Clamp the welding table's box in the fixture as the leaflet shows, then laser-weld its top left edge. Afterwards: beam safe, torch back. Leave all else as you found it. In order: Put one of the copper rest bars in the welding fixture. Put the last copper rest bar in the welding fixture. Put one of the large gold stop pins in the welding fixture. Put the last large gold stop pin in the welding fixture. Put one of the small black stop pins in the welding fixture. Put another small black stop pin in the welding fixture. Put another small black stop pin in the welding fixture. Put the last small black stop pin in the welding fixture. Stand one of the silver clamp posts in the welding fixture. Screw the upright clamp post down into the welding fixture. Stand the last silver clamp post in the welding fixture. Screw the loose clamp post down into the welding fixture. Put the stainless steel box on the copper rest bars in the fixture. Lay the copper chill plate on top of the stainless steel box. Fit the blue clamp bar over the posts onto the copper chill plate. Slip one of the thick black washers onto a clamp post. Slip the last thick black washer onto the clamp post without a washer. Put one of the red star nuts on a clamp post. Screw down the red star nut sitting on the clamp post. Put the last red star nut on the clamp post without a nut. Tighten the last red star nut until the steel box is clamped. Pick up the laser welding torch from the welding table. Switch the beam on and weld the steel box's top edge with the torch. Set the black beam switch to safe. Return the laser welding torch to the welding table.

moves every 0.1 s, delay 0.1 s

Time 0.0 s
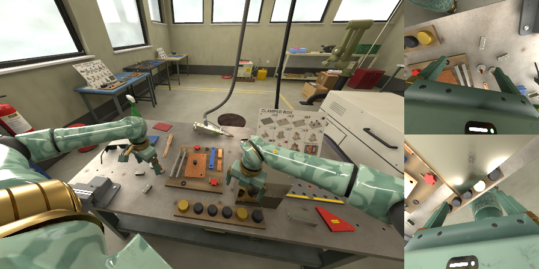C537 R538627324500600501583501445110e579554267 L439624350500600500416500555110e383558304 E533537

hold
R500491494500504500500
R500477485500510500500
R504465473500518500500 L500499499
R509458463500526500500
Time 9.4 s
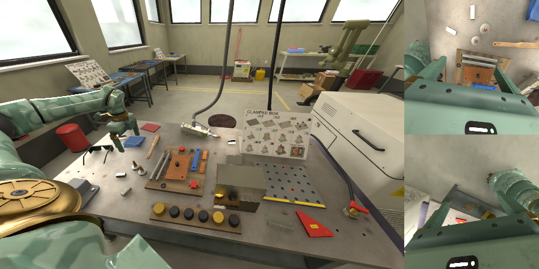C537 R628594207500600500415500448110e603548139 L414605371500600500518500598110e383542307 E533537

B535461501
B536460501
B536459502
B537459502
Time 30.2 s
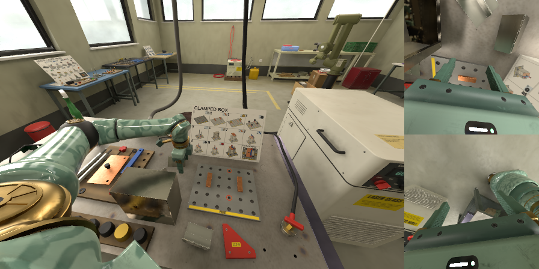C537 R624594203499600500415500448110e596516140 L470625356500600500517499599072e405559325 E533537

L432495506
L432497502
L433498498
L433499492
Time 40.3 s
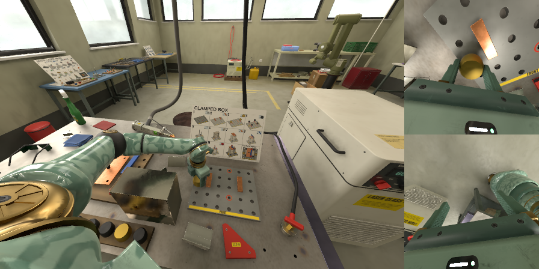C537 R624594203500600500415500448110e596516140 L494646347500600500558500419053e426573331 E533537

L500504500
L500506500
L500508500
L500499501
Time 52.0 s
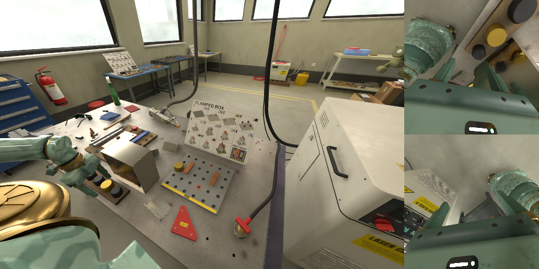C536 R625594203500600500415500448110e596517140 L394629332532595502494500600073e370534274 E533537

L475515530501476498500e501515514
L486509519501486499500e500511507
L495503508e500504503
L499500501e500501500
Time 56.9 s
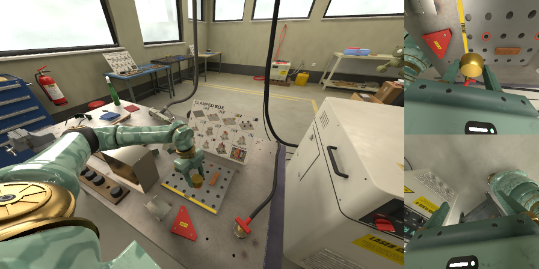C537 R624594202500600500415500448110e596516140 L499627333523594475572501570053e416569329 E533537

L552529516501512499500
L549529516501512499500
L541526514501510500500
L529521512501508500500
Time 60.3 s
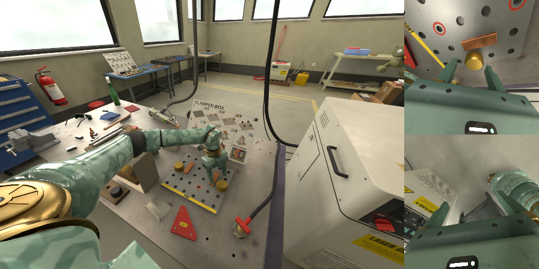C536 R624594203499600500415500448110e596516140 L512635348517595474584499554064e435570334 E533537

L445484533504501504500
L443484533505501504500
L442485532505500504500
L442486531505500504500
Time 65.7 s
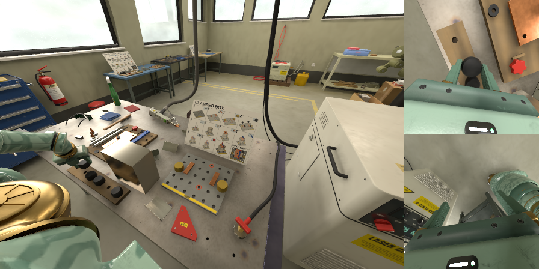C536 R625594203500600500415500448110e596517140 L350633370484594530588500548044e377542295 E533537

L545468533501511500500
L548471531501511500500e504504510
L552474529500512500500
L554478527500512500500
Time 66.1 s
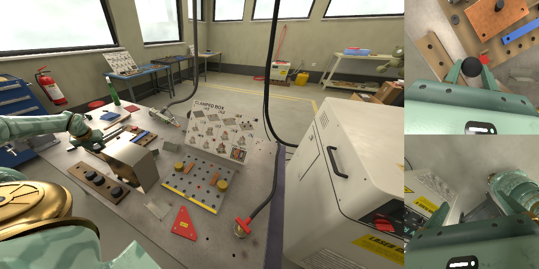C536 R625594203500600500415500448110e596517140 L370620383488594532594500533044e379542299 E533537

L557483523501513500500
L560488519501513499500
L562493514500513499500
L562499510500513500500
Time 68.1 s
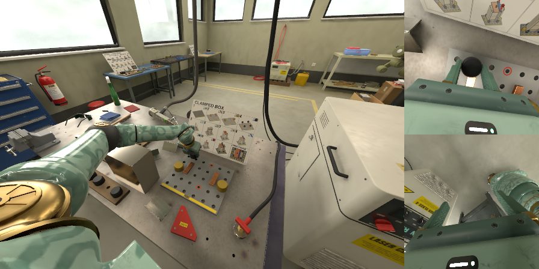C537 R624594203500600500415500448110e596516140 L489643388515594531589500454044e424568332 E533537

hold
L499498500500500499500
hold
hold
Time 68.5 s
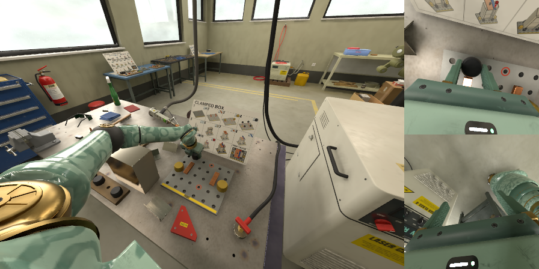C537 R624594203500600500415500448110e596516140 L489644388516594530589500454044e424568332 E533537

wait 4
L499498499
hold
hold
L500498500
L500499500
L501500500
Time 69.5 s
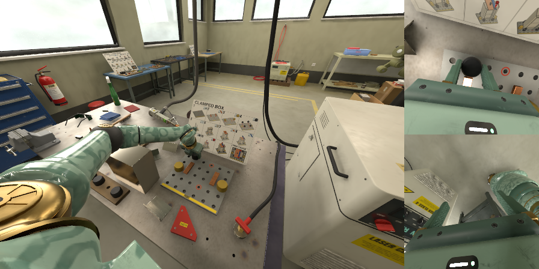C537 R624594203500600500415500448110e596516140 L489644388516594530589500454044e424568332 E533537

L501502499
L501502499
L500502499
L500501499
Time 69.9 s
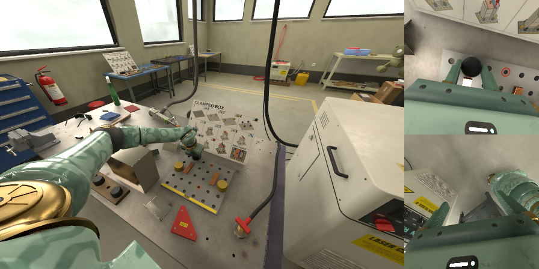C537 R624594203500600500415500448110e596516140 L490645388516594530589500454044e425569332 E533537

L500502499
L500503499
L500504499
L499504500
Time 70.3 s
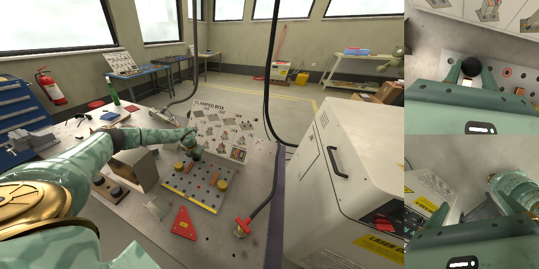C537 R624594203500600500415500448110e596516140 L490647387516594530589500454044e425570332 E533537

L499503500
L500501499
hold
hold
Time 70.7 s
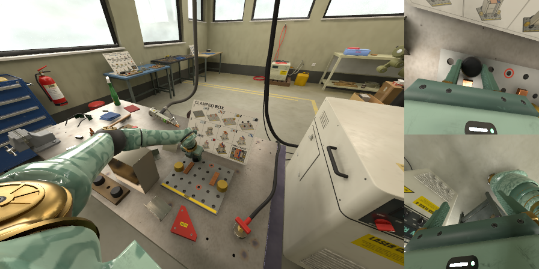C537 R624594203500600500415500448110e596516140 L490648387516594531589500454044e426571332 E533537

hold
L500500500500500500511
L500499500
hold
L499497500
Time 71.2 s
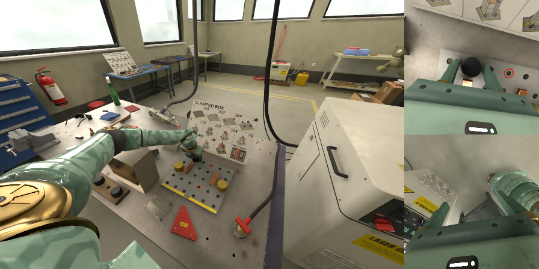C536 R624594203500600500415500448110e596516140 L490648388516594531589500454055e426571332 E533537

L499485500
L497472500500499500509
L481466500498496501500
L462467500497493502500
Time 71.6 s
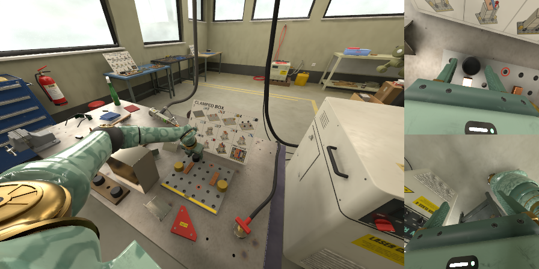C537 R624594203500600500415500448110e596516140 L488640388516594531589500455064e421566332 E533537

L447473501496490502500
L441480502495490502500
L438484503495490501500
L438485505496491501500
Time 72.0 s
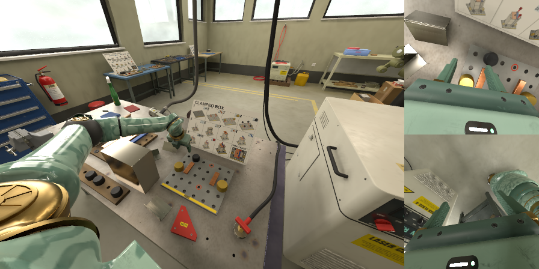C536 R625594203500600500415500448110e596516140 L467630388509596527594500467064e407558327 E533537

L437485506496492501500
L438486506496493501500
L438487506497493501500
L438487506497494501500
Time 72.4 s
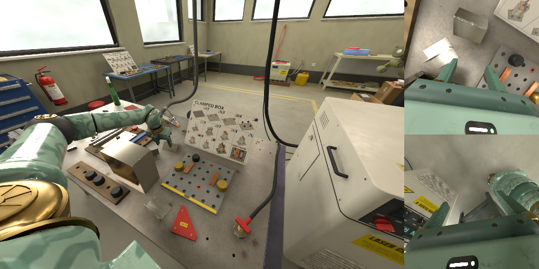C536 R624594203499600500415500448110e596516140 L441624391506597523598499478064e396553320 E533537

L438488506497493501500
L438489505496492501500
L438492501496492501500
L437494497496491501500
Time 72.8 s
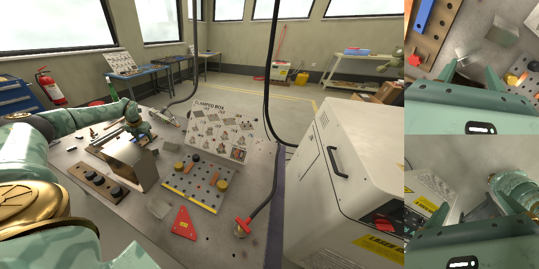C536 R624594203500600500415500448110e596516140 L414619393503598518599499489064e391550315 E533537

L438498490496490501500
L440501484495489501500
L442505477495489501500
L445509471495489500500
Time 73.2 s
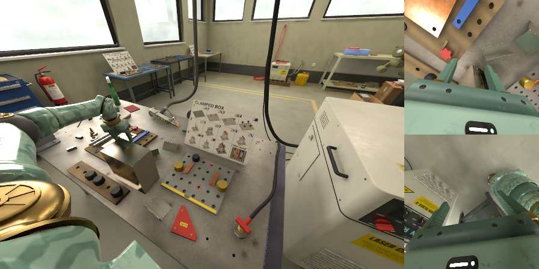C536 R624594203500600500415500448110e596516140 L389619388500599512600500503064e386548311 E533537

L450514464495489500500
L455517459495490500500
L462520456496491500500e485492479
L467522454496491499500e487493479
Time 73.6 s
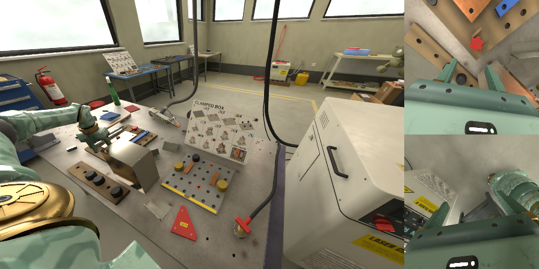C536 R625594203500600500415500448110e596517140 L368625373499600505598500518064e381544303 E533537

L475521458497492499500e489495482
L481516465497494499500
L491509480498497500500
L497503493499499500500
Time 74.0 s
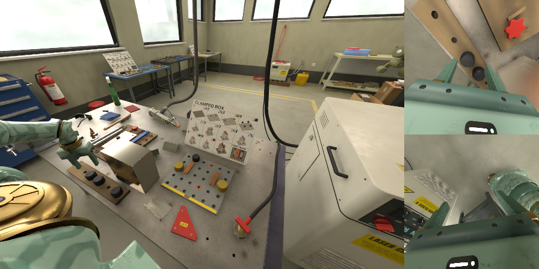C536 R625594203500600500415500448110e596517140 L358633357500600500596500529064e377542297 E533537

hold
L500500500
hold
hold
L500509499
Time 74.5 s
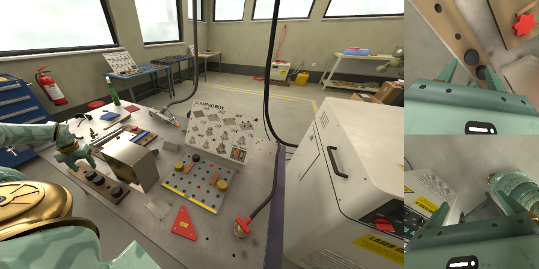C536 R625594203500600500415500448110e596517140 L358634356500600500596500529064e377542297 E533537

L499519499
L499523499
L500522499
L500521499
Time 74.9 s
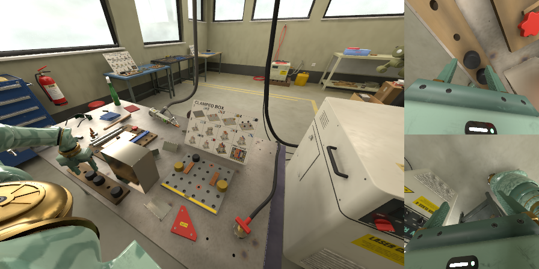C537 R625594203500600500415500448110e596516140 L358641356500600500596500529064e380546301 E533537

L500518500
L500511500
L500504500
hold
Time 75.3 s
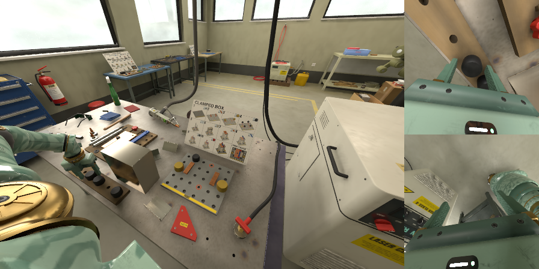C537 R625594203500600500415500448110e596516140 L358648356500600500596500529064e381548304 E533537

hold
L500500500500500500469
hold
hold
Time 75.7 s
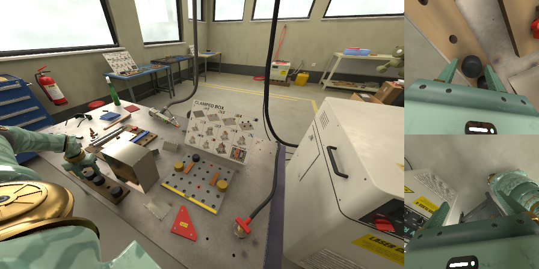C537 R625594203500600500415500448110e596517140 L358648356500600500596500529044e382548304 E533537

hold
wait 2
L500489500
L501477502
L508465513
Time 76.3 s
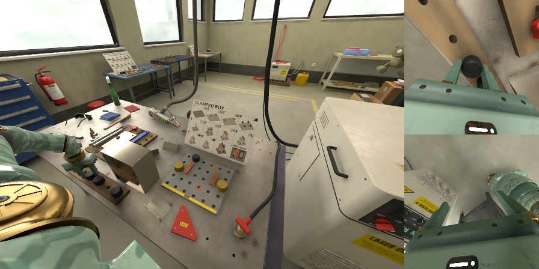C537 R625594203500600500415500448110e596516139 L358645356500600500596500529045e380546301 E533537

L518460527
L526461538
L531464543
L535466544
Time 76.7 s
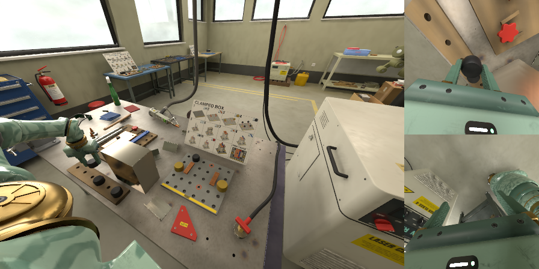C537 R625594203500600500415500448110e596516140 L366630368500600500596500529045e382546305 E533537

L539468541
L544470538
L547473535
L552477530
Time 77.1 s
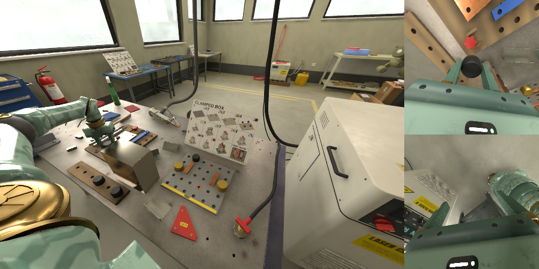C537 R625594203500600500415500448110e596516140 L383617385500600500596500529045e391549315 E533537

L556481524501499500500e522499522
L560487517e519497517
L563492509
L564499501
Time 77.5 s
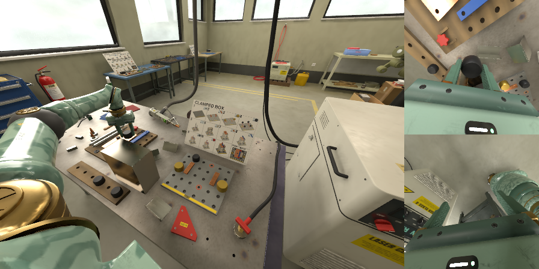C537 R625594203500600500415500448110e596517140 L407610394500600500595500530045e399549323 E533537

L563503496
L564508492
L563510490
L562512488
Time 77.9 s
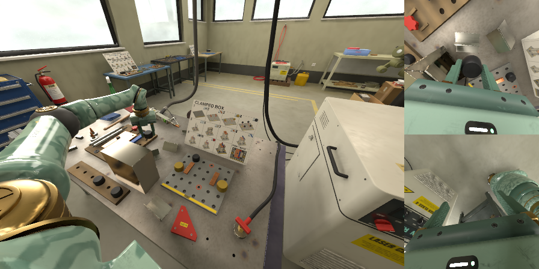C537 R625594203500600500415500448110e596517140 L434613392500600500595500530045e406552327 E533537

L561514487
L561516486
L561516486
L560517486
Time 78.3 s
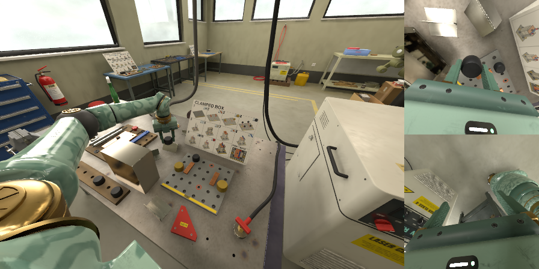C537 R625594203500600500415500448110e596517140 L460620387500600500595500530045e416556332 E533537

L560518485
L559519484
L558519484
L558519484
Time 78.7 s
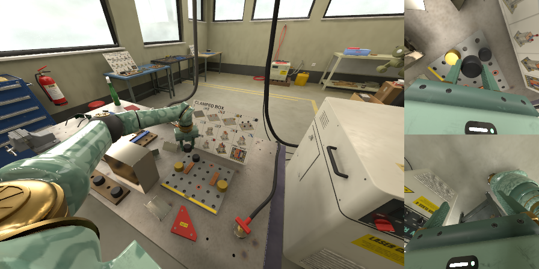C537 R625594203500600500415500448110e596517140 L485628381500600500595500530045e432563336 E533537

L558520483
L558521483
L556521483
L547520485
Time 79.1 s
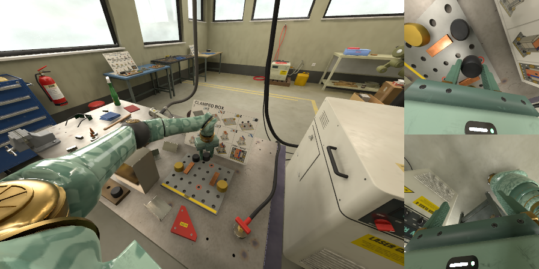C537 R625594203500600500415500448110e596517140 L510637374500600500595500530045e453569335 E533537

L536518489
L519511495
L507503498
hold
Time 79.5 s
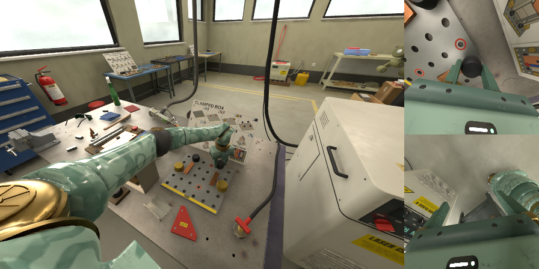C537 R624594203500600500415500448110e596517140 L523644370500600500595500530045e463572332 E533537

L499498500500499500500
hold
L499498500500500500500
L499498500
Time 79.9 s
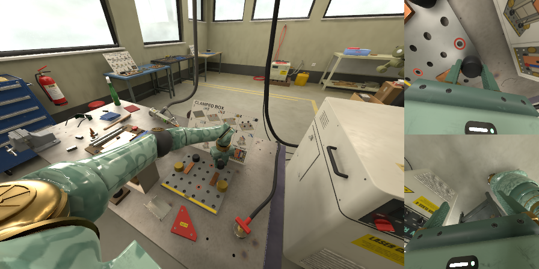C537 R625594203500600500415500448110e596517140 L523644370500600500595500531045e463572332 E533537

L499499500
L499501500
L499503500
L499504499
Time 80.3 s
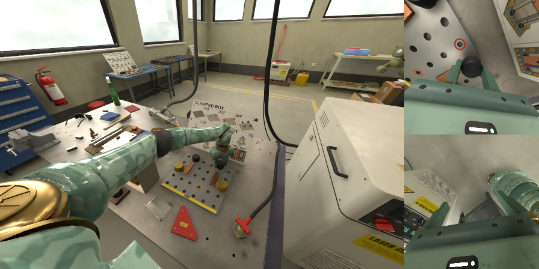C537 R625594203500600500415500448110e596517140 L522645370500600500595500530045e463573332 E533537

L500503499
L500501499
L500501499
L499501500
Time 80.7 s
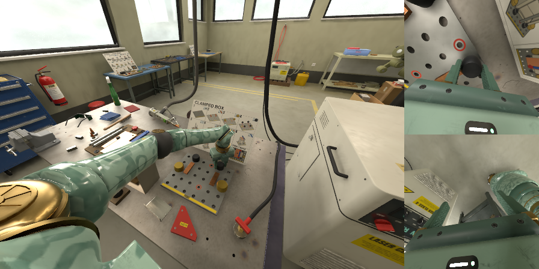C537 R625594203500600500415500448110e596517140 L522647370500600500595500530045e464573332 E533537

L499503500
L499505500
L499506500
L499504500
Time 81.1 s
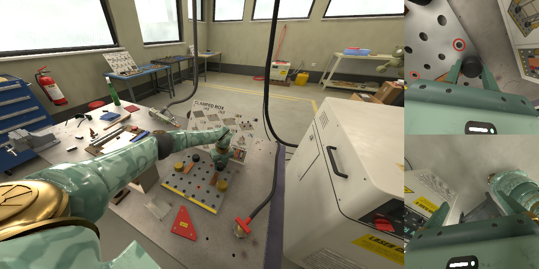C537 R624594203499600500415500448110e596517140 L523649370500600500595500530045e464574331 E533537

hold
L499500500
hold
hold
L499500500500500500511
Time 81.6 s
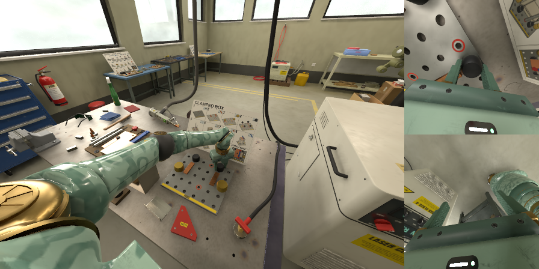C536 R625594203500600500415500448110e596517140 L523649370500600500595500530045e465575331 E533537

hold
hold
L500497500
L500485500
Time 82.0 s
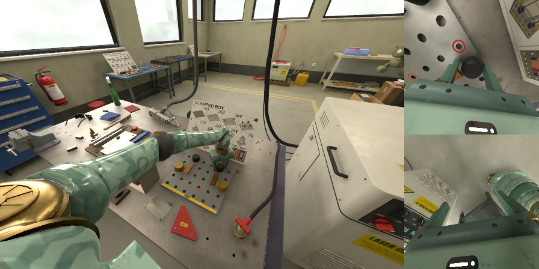C537 R625594203500600500415500448110e596517140 L522650370500600500595500530056e465575331 E533537

L497471499500499500509
L483464493499494500500
L468463486498488499500
L456466481497485498500
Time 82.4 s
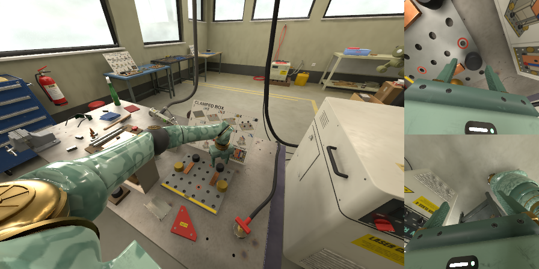C536 R624594203499600500415499448110e596517140 L518638368500600499593500536065e452569335 E533537

L449469478496483498500
L447472477495483498500
L447473478495484499500
L447474478496485499500
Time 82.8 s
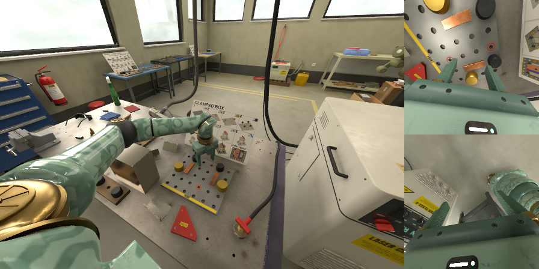C537 R625594203499600500415500448110e596517140 L497625359504600496583499556065e425563334 E533537

L446474477496485498500
L446474477496486498500
L446475478497487498500
L447475478497488498500
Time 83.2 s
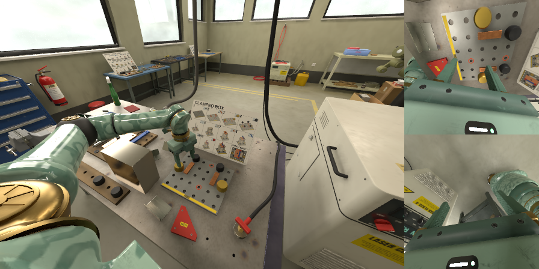C537 R625594203499600500415500448110e596517140 L475614350508599493569499572065e401556324 E533537

L446476478497489498500
L446476479497489498500
L446476479497488498500
L445477479498486498500e465470444
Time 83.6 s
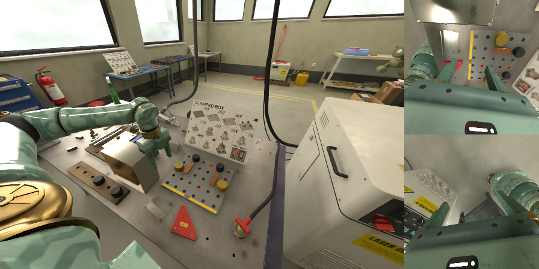C537 R625594203499600500415500448110e596517140 L453604341513599492556499583065e382542305 E533537

L444480479498485498500
L443487480497483497500
L442494481497480496500
L443505484498478495500e489489442
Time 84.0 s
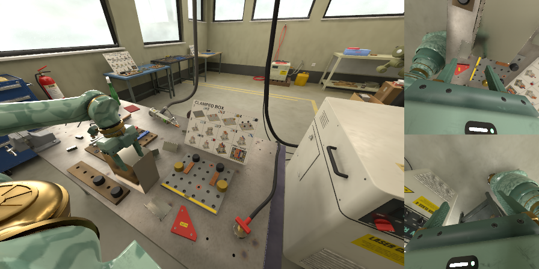C536 R625594203499600500415500448110e596517140 L429597333519598493535500594065e372532279 E533537

L445517488499476495500e493499450
L453532494499475495500e496508467
L464545500499475495500e497514483
L475554506500478495500e497520496
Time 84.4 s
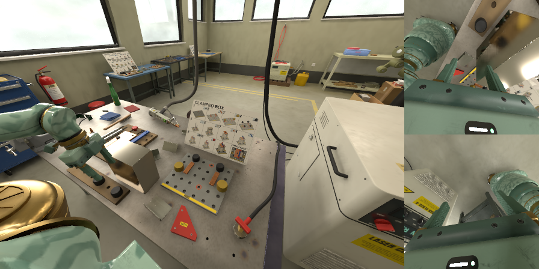C536 R624594203499600500415500448110e596516140 L408607329528596500500500600065e369534264 E533537

L484556509501481497500e498523506
L492550509501485498500e499522511
L497540508501489499500
L499523506501494499500
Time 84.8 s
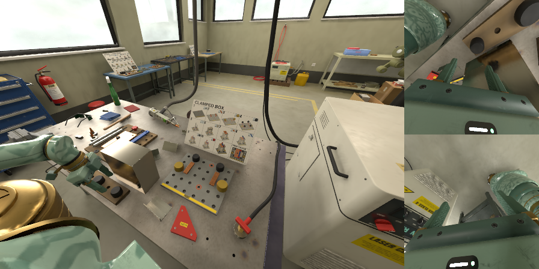C537 R624594203500600500415500448110e596516140 L402629332533594508475501597065e369543267 E533537

L500508503501498500500
hold
hold
hold
